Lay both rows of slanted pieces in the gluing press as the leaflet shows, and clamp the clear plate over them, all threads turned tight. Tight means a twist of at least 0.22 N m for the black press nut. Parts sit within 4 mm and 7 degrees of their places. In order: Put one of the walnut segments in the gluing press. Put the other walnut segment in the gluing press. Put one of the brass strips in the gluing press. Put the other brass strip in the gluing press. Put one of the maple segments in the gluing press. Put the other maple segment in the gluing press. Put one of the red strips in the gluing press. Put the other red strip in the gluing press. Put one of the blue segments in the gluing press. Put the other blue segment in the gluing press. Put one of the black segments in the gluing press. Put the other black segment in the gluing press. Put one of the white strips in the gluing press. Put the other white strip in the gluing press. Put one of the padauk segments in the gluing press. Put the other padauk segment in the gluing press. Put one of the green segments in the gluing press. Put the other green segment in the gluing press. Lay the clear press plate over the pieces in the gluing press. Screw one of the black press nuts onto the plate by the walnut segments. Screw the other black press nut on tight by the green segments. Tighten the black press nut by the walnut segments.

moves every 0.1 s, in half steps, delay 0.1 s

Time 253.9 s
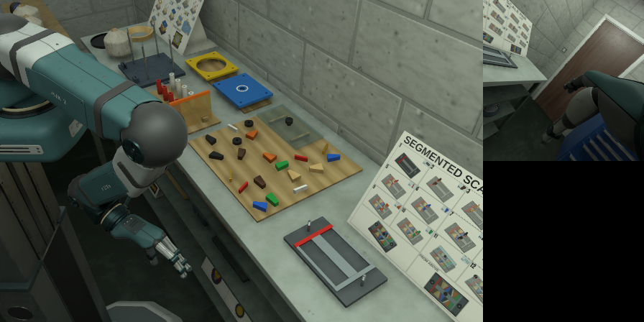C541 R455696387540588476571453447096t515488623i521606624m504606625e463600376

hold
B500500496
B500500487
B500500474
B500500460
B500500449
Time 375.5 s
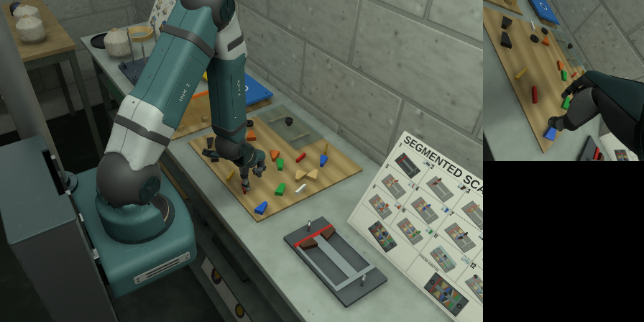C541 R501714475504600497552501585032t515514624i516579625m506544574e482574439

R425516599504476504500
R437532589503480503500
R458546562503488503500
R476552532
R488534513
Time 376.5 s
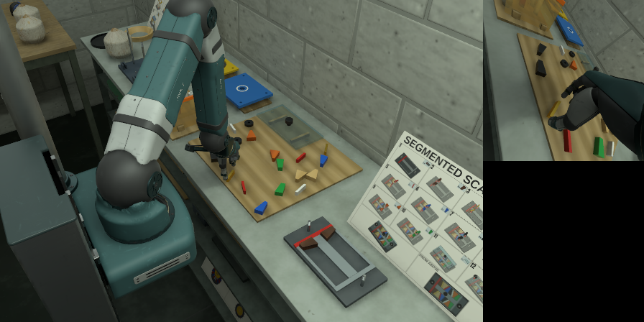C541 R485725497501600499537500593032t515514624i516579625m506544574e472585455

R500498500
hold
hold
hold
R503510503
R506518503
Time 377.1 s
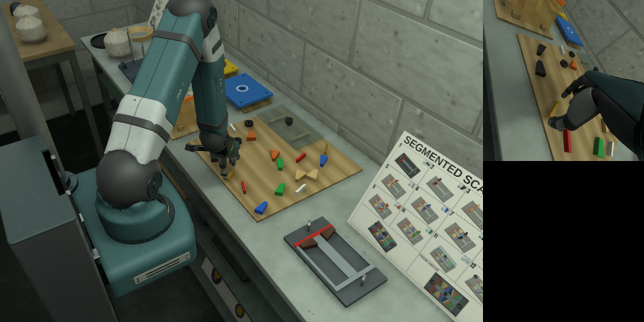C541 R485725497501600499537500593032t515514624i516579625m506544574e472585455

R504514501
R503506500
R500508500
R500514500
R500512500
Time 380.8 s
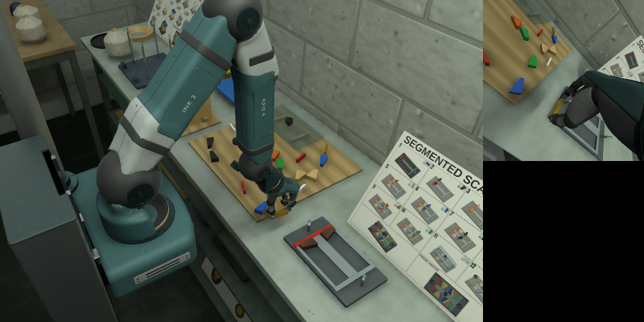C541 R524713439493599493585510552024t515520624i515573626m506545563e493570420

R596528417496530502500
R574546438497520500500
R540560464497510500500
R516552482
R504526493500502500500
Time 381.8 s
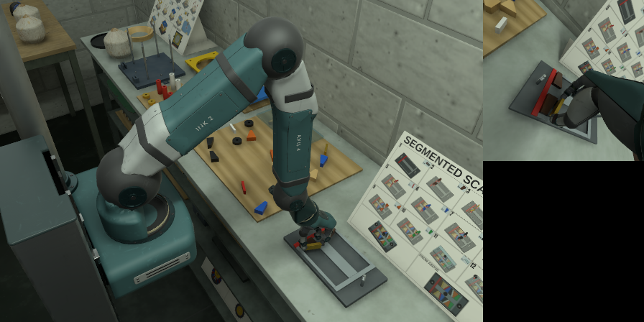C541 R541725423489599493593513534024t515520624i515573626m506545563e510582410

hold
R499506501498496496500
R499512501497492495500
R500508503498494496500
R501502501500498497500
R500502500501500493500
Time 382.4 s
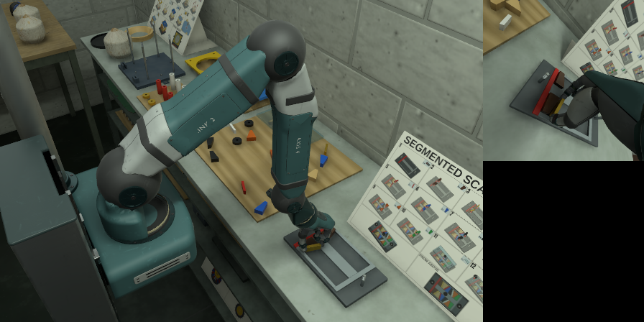C541 R541727424492599491592511537024t515520624i515573626m506545563e511584411

R497504500504500487500
R496504502505500486500
R496502502505500486500
R496500502504500490500
hold
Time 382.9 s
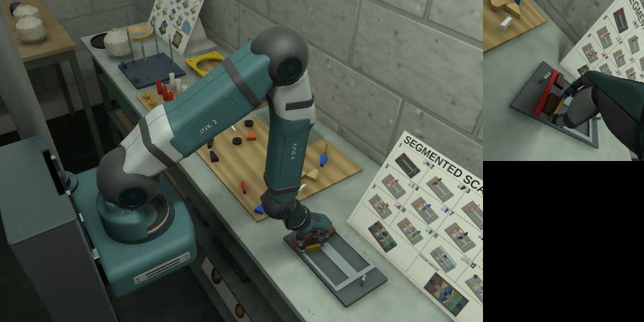C541 R541727424502600494593500538024t515519625i515573625m506545563e513586411

R499500501
hold
hold
Rt501507499i501494499
Rt500502500i500498500
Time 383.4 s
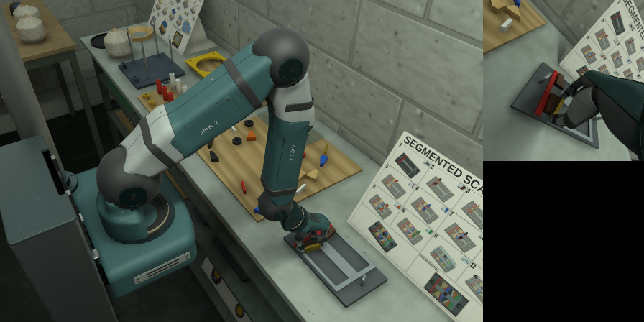C541 R540727424504600495593498538024t515519625i515573626m506545563e513587412

Rt500499500i500501500
Rt500497500i500503500
Rt500495500i500505500
Rt500495500i500506500m500499505
Rt500497500i500504500m500500506
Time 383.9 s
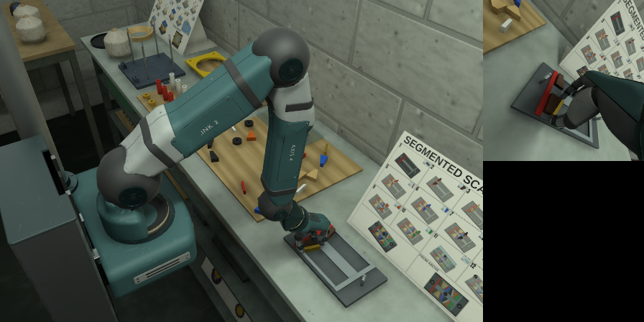C541 R540727424504600495593498538030t515516625i515577626m506545563e513587412

Rm500500506
Rm500500506
Rm500499505
R500494500
R499470501t500501500m500500502
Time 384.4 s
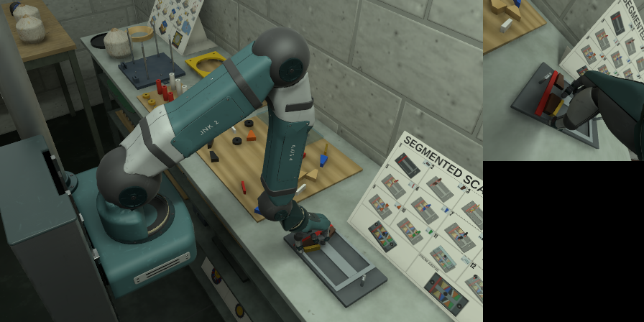C541 R540727424504600495593498538033t515514625i515580626m506543573e513587412

R499446510500496500500
R498440544497484500500
R499450582496474499500
R503470610497466497500
R506490626496462496500
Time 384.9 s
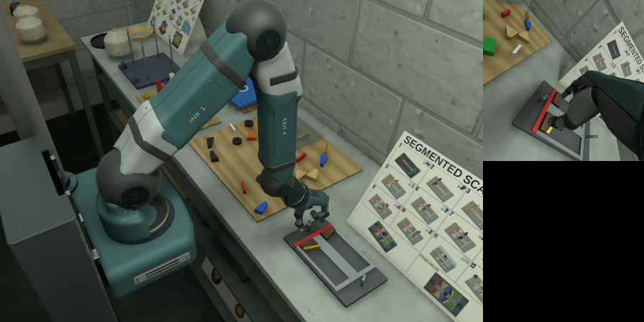C541 R540715436506600494586498550032t515514625i515580626m506544574e503576414

R507500633496462496500
R510500635496464496500
R516500635494466495500
R520500633495468493500
R524500632495470493500
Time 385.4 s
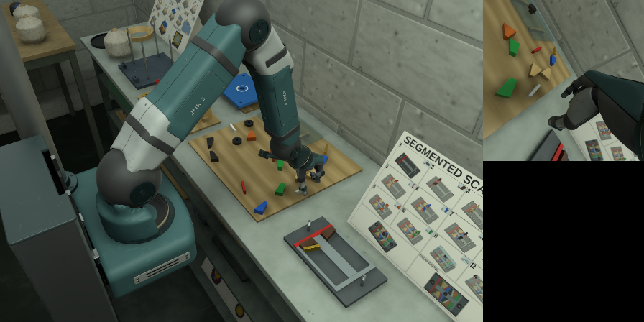C541 R545714470512599491565499576032t515514625i515580626m506544574e497579429

R529502630495472493500
R534502630495476493500
R538502628498478493500
R544502625498480493500
R546504619498482493500
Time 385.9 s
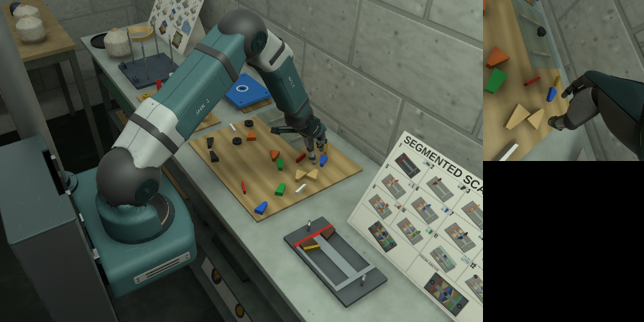C541 R555714504521597489545500589032t515514625i515580626m506544574e497591443

R547516609498486493500
R545532594500488494500
R532548563498492496500
R515554532500496497500
R503536511
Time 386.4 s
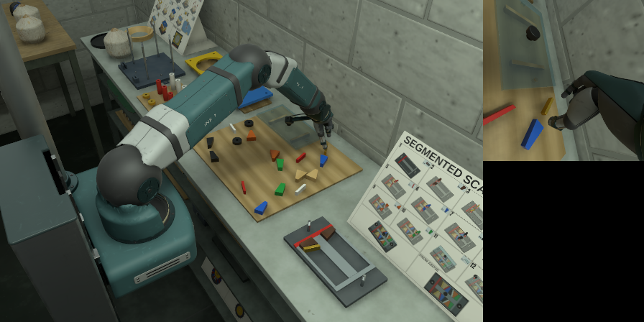C541 R565722528525596489535502594032t515514625i515580626m506544574e500613452

R501514501
hold
hold
R500500500
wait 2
R500508500500498497500
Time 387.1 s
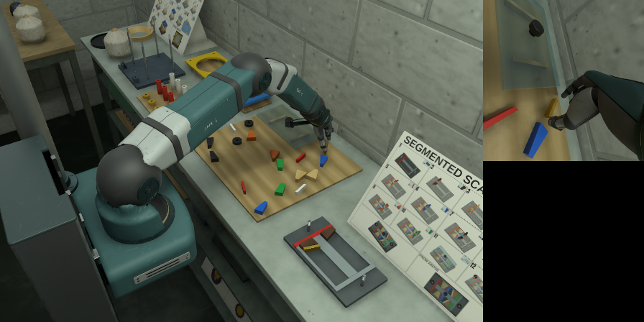C541 R566725528526596490535500594032t515514625i515580626m506544574e500618453

R501518501500496497500
R500522500
R500520500
hold
hold
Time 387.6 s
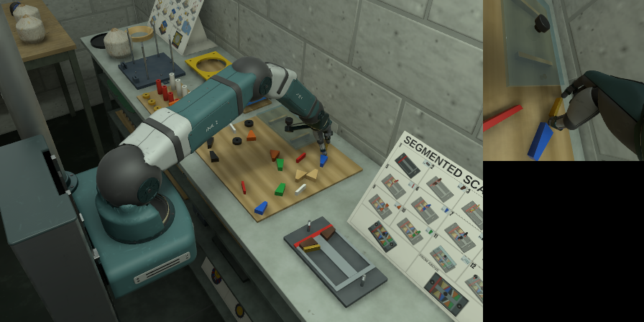C541 R566729529528596490534500594032t515514625i515580626m506544574e500622454

R500500500
hold
Rt500505500i500495500
hold
Ri500495500
Rt500505500i500494500
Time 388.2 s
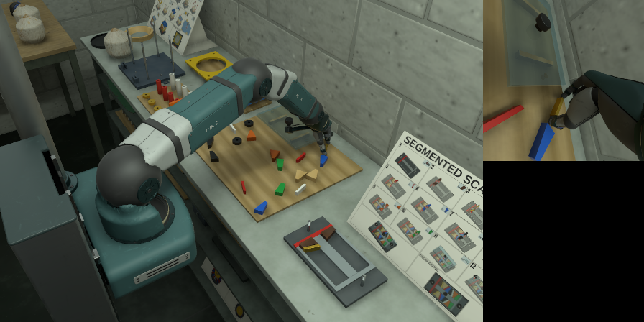C541 R566729529528596490534500594028t515517625i515576626m506544574e500622454

Rt500502499i500497499
Rt500506499i500494499m500500498
Rt501508498i501492498m500500497
Rm500500497
Rt501508499m500500497
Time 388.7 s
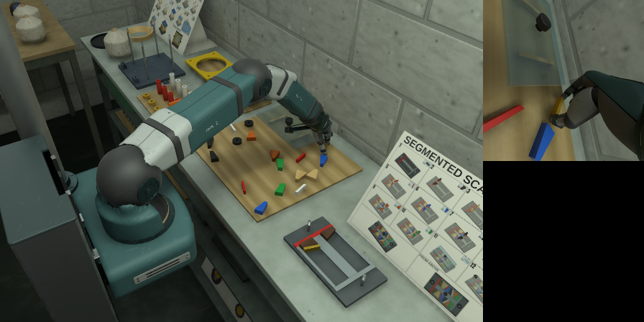C541 R566729529528596490534500594024t515519624i515574625m506544572e500622454

Rt500508499m500500497
Rm500500497
Rm500500497
R501494499
R500468497t501508499m500500497
R497440492500500500500
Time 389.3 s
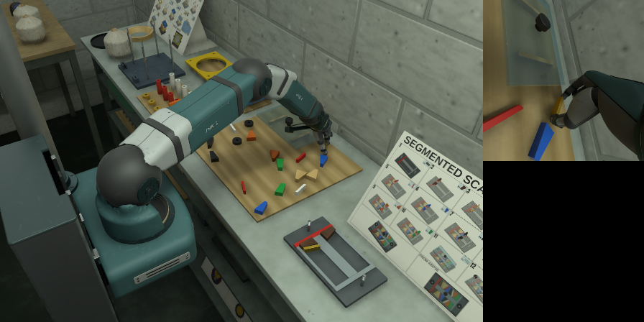C541 R566728528528596490534500594024t515520624i516573625m506544567e500622454

R485426463499502501500m500500497
R473430428497504503500
R466454397497506503500
R462482377495508503500m500501499
R466496367493512505500
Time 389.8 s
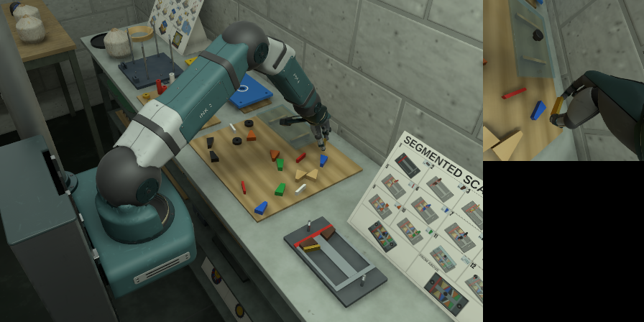C541 R560713511527596488537501593024t515520624i516573625m506544564e498599447

R471500364495514506500
R479500361495516506500
R488500360495518506500
R494502360495520506500
R501502358495522506500
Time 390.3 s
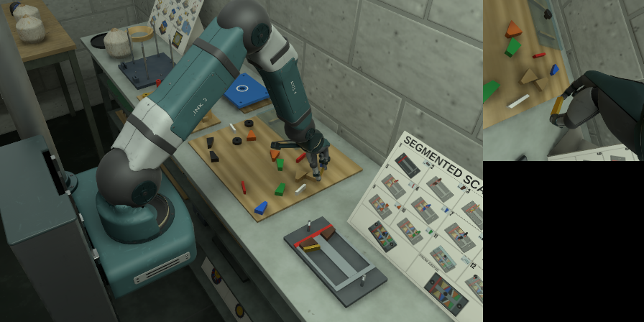C541 R553713476521596481550506587024t515520624i516573625m506545563e498583434

R508502357495524506500
R513504359495526506500
R519518367496528504500
R520534384497526503500
R516552425497516503500
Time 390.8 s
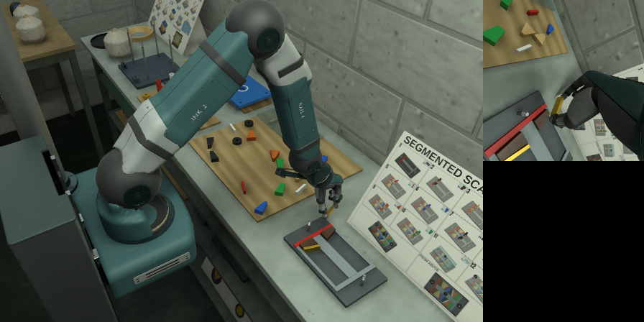C541 R554715440511596474568511573024t515520624i516573625m506545563e502578419

R509560463
R505542486
R503514494
R500500494
R500500497500502500500
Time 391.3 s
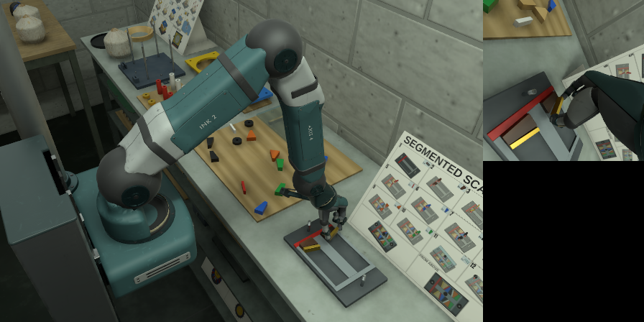C541 R556725433509596473571513569024t515520624i516573625m506545563e510585416

hold
R500500500500500500500
hold
hold
hold
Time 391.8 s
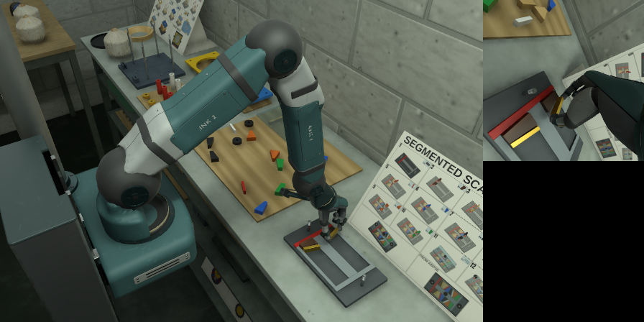C541 R556725433509596473572513569024t515520624i516573625m506545563e510585416

R500506500503504503500
R500512500503508505500
R503510500502506504500
R504504501
R501502501504500493500
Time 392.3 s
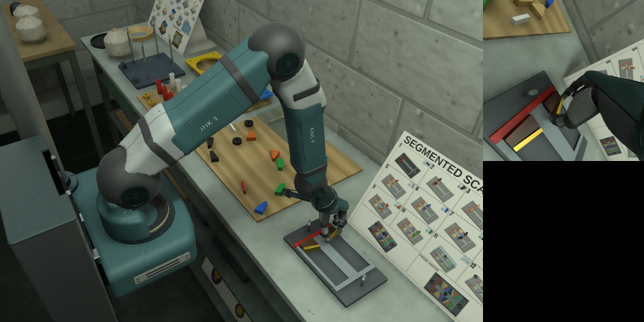C541 R556727433506596474574514566024t515520624i516573625m506545563e511587416

R497502500505500486500
R494504500506500484500
R493504499506500484500
R494502500504500490500
hold
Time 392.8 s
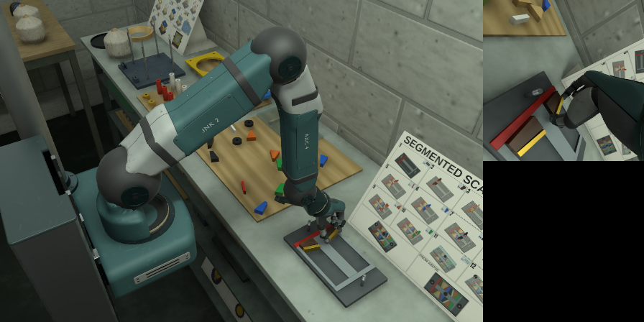C541 R555727433517596479575502567024t515520624i516573625m506545563e512589416

R499500501
R499500501500500500500
hold
hold
hold
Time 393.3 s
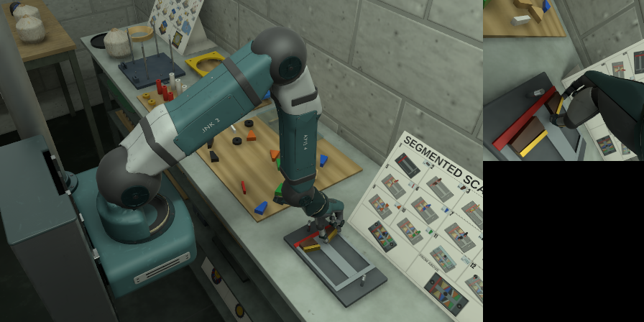C541 R555727434518596479575501567024t515520624i516573625m506545563e512589417

Rt501506499i500495499
Rt500502500i500498500
Rt500499500i500501500
Rt500497500i500503500
Rt500496500i500504500
